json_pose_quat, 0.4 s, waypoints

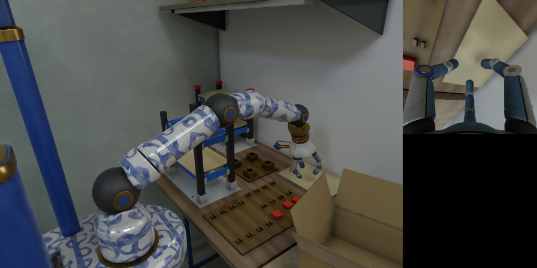R 755 -2 63, 27 0 -96, 96 0 27, 50, tips 0 -33 146, 28 16 146, -29 16 146. Base. Camera -51 -609 649, 47 79 -40, 84 -53 -7
{"arm": {"position": [0.755, -0.002, 0.063], "rotation": [0.098, 0.700, 0.701, 0.096], "gripper": 0.050, "thumb": [0.000, -0.033, 0.146], "index": [0.028, 0.016, 0.146], "middle": [-0.029, 0.016, 0.146]}, "base": [0.000, 0.000, 0.000]}

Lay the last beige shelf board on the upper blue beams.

{"arm": {"position": [0.757, 0.000, 0.057], "rotation": [0.099, 0.699, 0.701, 0.097]}}
